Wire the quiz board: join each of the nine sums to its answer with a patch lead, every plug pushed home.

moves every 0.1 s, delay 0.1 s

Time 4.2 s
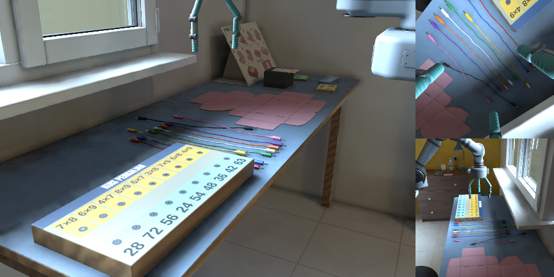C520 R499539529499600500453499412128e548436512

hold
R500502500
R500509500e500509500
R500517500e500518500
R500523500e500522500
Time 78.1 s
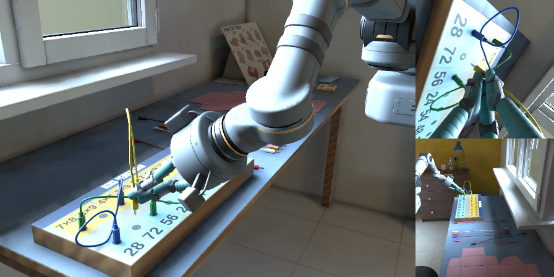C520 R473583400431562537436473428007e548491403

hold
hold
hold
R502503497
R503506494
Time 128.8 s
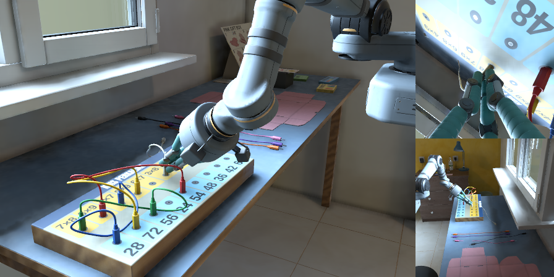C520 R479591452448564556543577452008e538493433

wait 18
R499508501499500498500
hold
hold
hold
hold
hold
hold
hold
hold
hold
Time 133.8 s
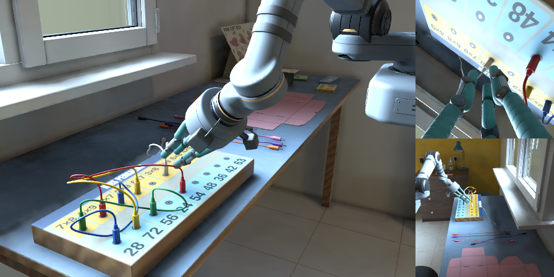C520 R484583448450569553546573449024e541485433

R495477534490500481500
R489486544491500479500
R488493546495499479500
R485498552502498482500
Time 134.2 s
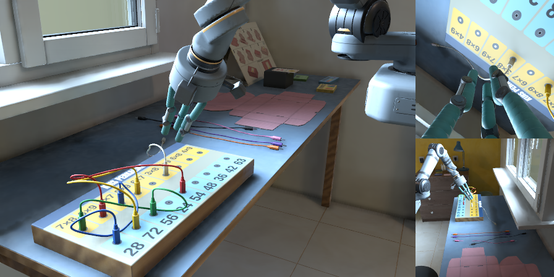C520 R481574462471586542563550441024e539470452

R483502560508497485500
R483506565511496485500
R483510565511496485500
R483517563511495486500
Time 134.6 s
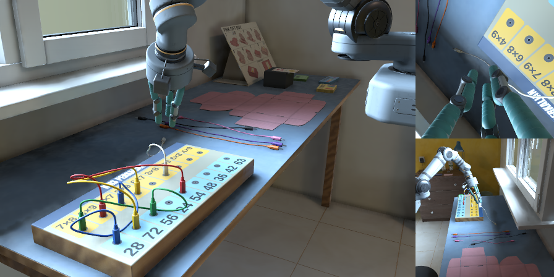C520 R474575488490585551577539449024e528475464

R484523560511495488500
R487531552509496491500
R491536542506498495500
R494531526503498498500
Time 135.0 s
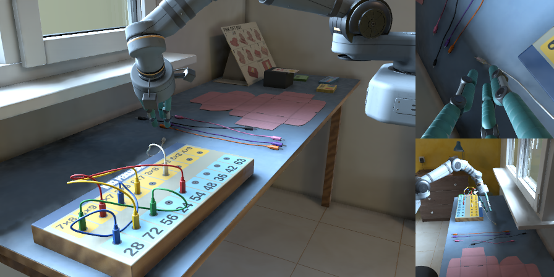C520 R467587512502579561585531458024e516493473

R497521513
R498510503
hold
hold
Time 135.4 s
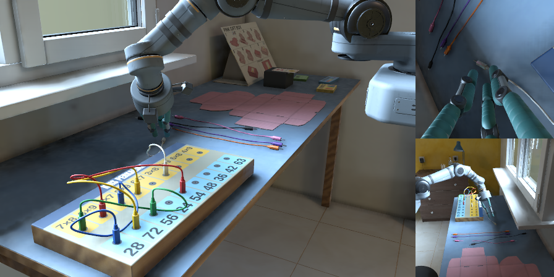C520 R466594517501578563586531460024e513503476

R500500500
hold
R500501501
R500508506
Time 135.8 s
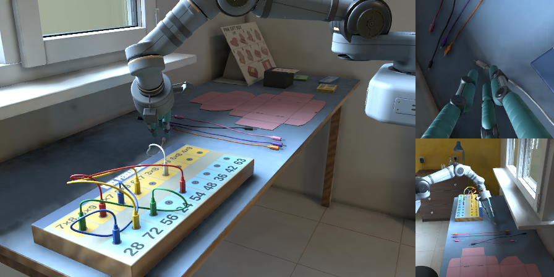C520 R466594517501578563586531460024e513502476

R500516513501499500500
R500518515
R500517513500499501500
R500511509
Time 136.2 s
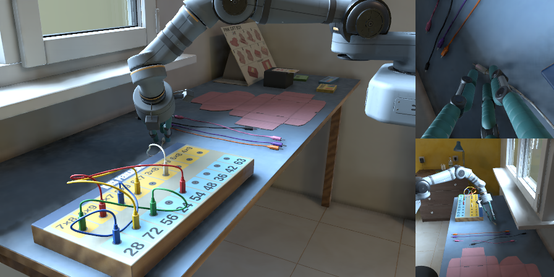C520 R466601522500577563586531461024e512506479

R500506506
R500504503
R500504502500499500476
R500503501
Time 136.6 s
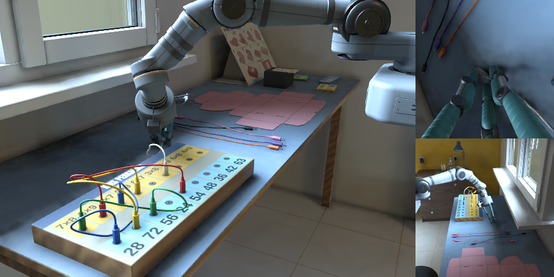C520 R466604525500578563586532461024e512509481

R500503501
hold
hold
R500500500
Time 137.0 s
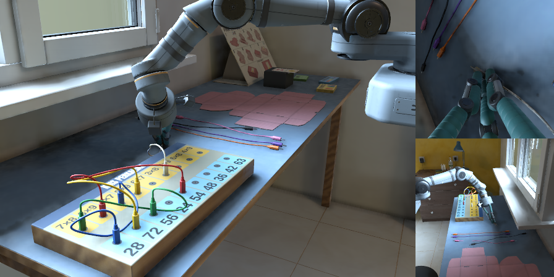C520 R466604525499578563587532462008e512509481

hold
hold
hold
R500490498
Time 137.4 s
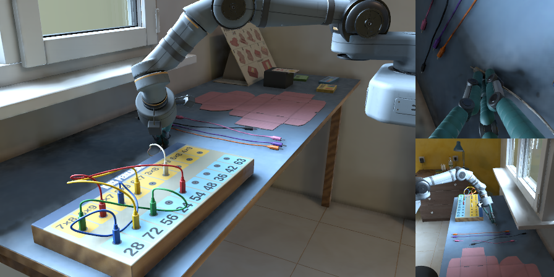C520 R466604525499578563587532462007e512509481

R501479495500501501500
R502464487500505504500
R504453479501509509500
R505451468502513516500
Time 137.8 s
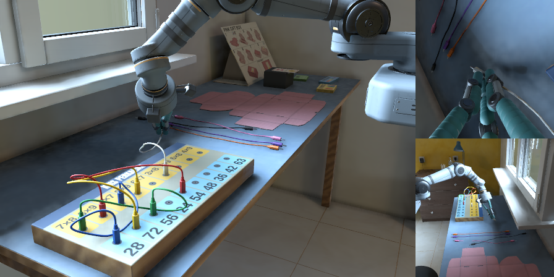C520 R467593521498578563583536458007e514501480

R507458461502518523500
R507469459501519527500
R506479460500518528500
R506486460498517529500
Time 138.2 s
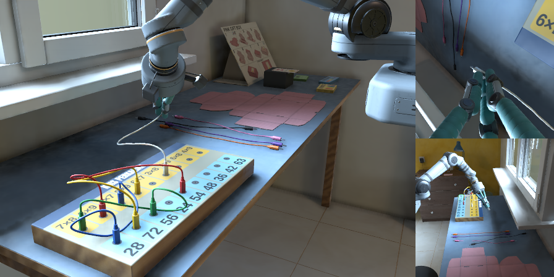C520 R470576505487574566553561441007e521484470

R507490458496516530500
R507492457494515530500
R507493456492514531500
R507493455489514531500
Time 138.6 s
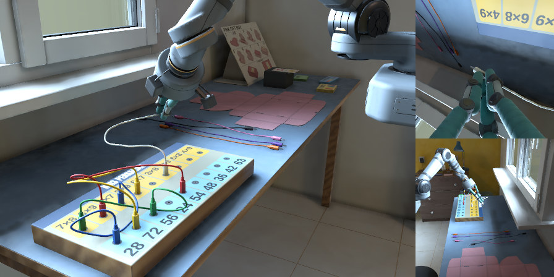C520 R473572486470569566507570429007e530478459

R508493452486513532500
R509493451482513531500
R508492450478513530500
R508492450475514529500
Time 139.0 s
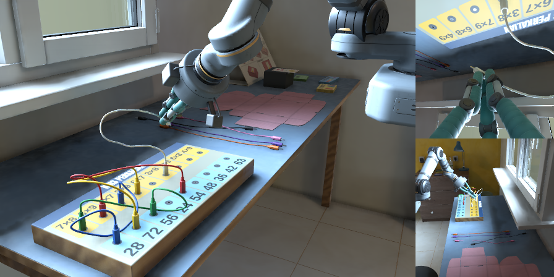C520 R477569465450565557463544418007e540475449

R508493450473514527500
R508494449472515524500
R508496447471515522500
R508508447475514517500
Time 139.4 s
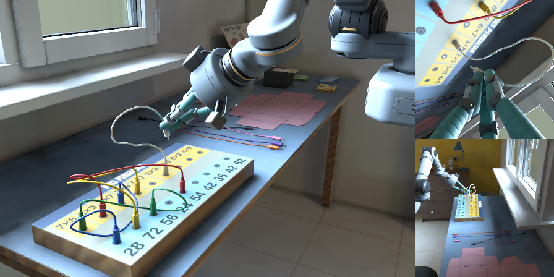C520 R481566443437564544437491423007e550474444

R508521450481511512500
R505535462488507508500
R502542478494503504500
R500535491497500501500
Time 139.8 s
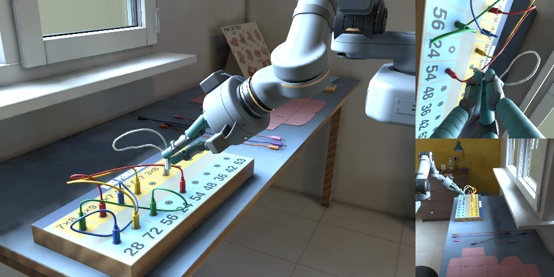C520 R484577424433563539430463439007e553484433

R500523497
R501511499
hold
R500500501
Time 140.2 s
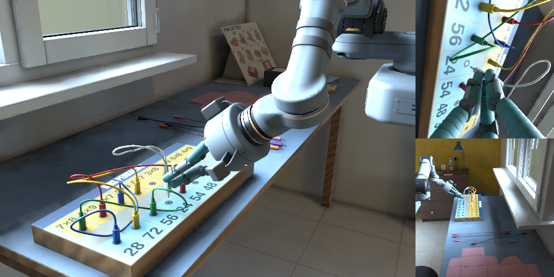C520 R485585422432564537431461439007e552493429

hold
hold
hold
R501502497499500501500
R503504494498500502500
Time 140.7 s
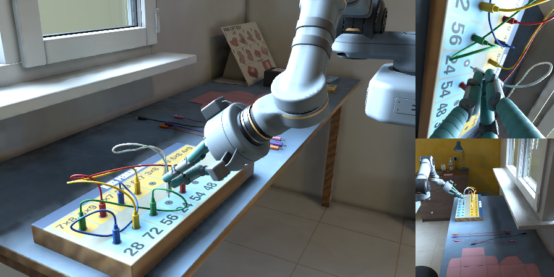C520 R485585423432564537430462439007e552493429

R502504496
R499503500
R498503502
R498503502
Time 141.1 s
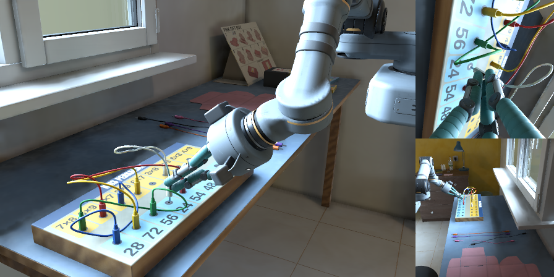C520 R485587421431563536431459440007e553494428

R500504501
R501505500
R500504500
R500502500500500499500
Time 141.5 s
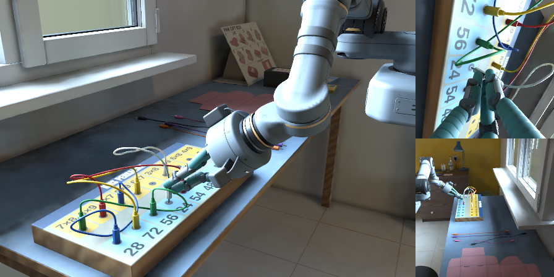C520 R485588422431563536431459440007e553495428

R500502500
hold
hold
R500505500
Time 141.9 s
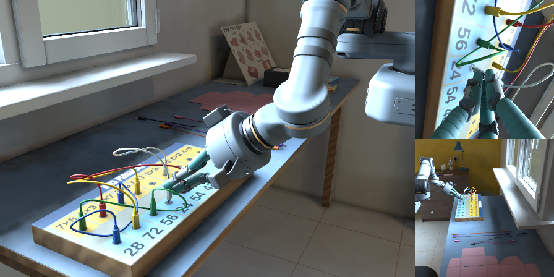C520 R485589422431563536431459440007e553496428

R500508500
R500510500
R500511501500500498500
R499512501
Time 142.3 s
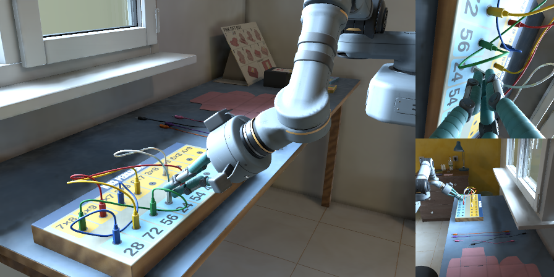C520 R485590422431563536431459440007e552497428

R499510501
hold
hold
R500505501
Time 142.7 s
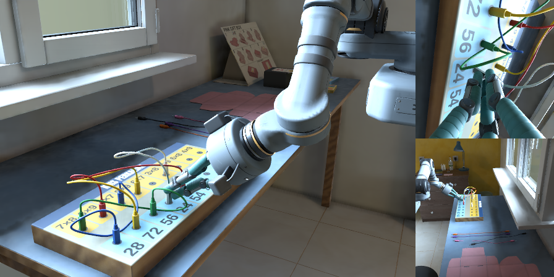C520 R485591422431563536431459440007e552498427

R500501500499499499517
R500500500
hold
hold
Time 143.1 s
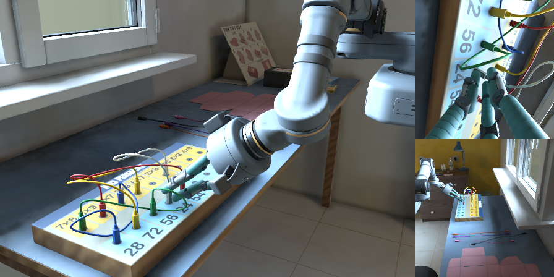C520 R485591422431563535432459440019e553498428

hold
hold
R501499499
R506494497
R513486494500500499500
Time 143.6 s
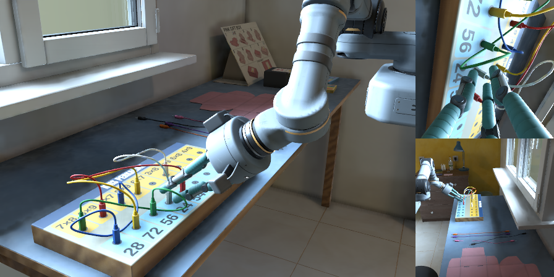C520 R485591422431563535431459440024e553497428

R517471492497501494500
R518458492494500488500
R513452498492499481500
R508452506492497477500
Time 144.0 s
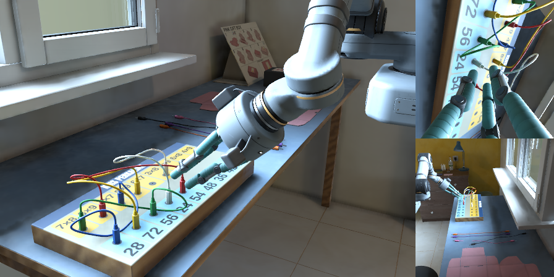C520 R492579418437571532428463441024e556484432

R508456514494493478500
R511465523497489480500
R516481536501484482500
R518496545504479483500
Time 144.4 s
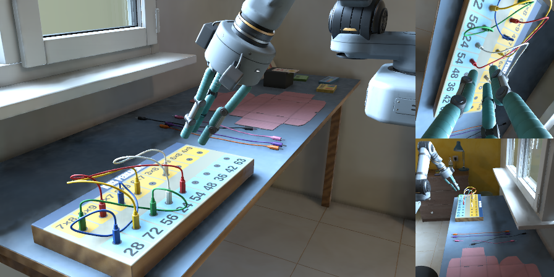C520 R496560424459589520426480436024e556464450

R517507546503476483500
R516511544502476482500
R515513541500477482500
R514513538498478482500
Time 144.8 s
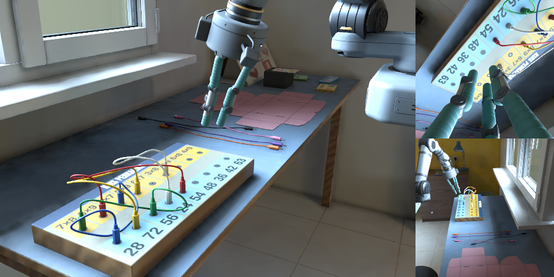C520 R503561443477596513449499414024e557457467

R513512537496479483500
R513511536494479484500
R513511536493479485500
R513511536491479486500
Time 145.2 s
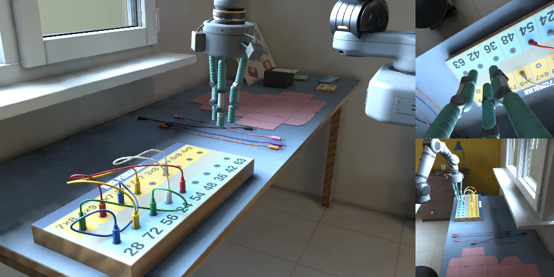C520 R509566459499600503480503402024e552458480

R514512537489478487500
R513512537487478488500
R513512537485477489500
R514513538484476490500
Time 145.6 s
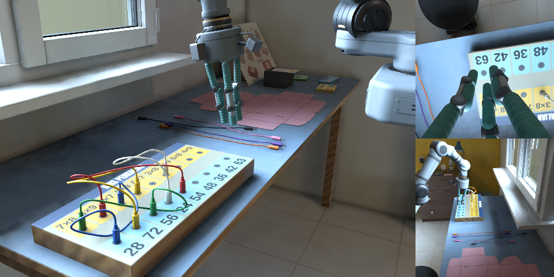C520 R514571476519598490511488401024e546462493

R514513539483475491500
R514513540481474493500
R515514541480473494500
R517516544480472496500
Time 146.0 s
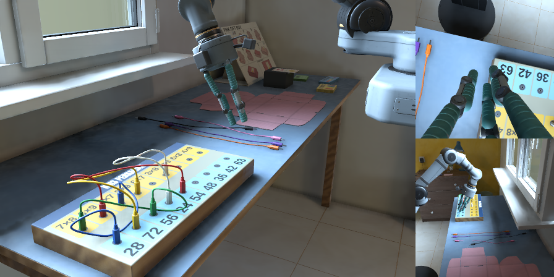C520 R520577493538589476542460418024e537473509

R520519547482474498500
R523522549484477499500
R524524543489484500500
R523524534494490500500
